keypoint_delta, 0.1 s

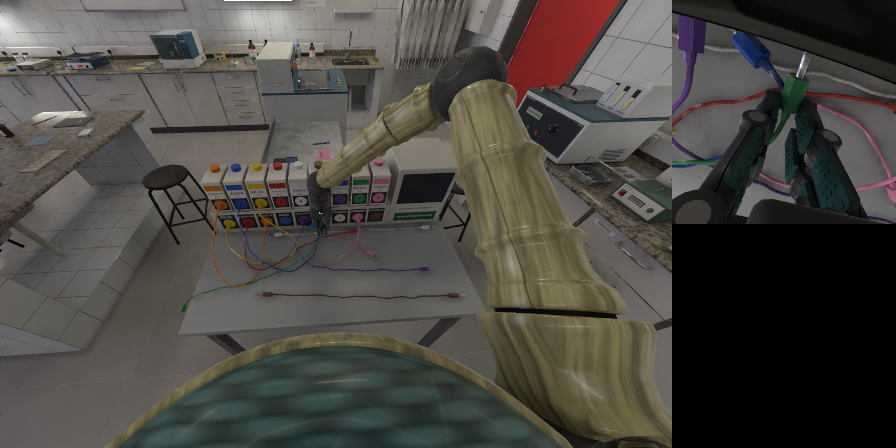R -59 705 618, 0 100 0, 100 0 6, 16. Camera 778, 0 74 67, 100 0 0

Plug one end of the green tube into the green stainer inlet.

R500500506517501509484500507
